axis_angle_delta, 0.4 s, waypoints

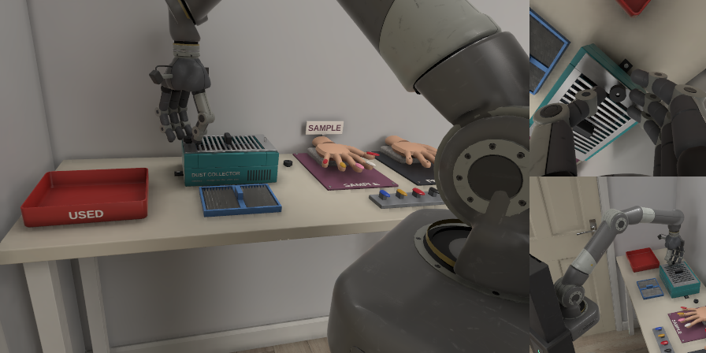R 726 -117 108, 0 0 -100, 100 9 0, 33, tips 0 -29 176, 30 26 178, 0 27 178, -30 27 178. Base. Camera 31 415 347, 60 -71 -37, -75 -66 6

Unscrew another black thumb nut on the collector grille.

position: 0.0 0.0 0.0; rotation: 0.00 0.00 -1.00 49.7; gripper: 3.3; thumb: 0.0 0.0 0.0; index: 0.0 0.0 0.0; middle: 0.0 0.0 0.0; ring: 0.0 0.0 0.0
base: 0.0 0.0 0.0
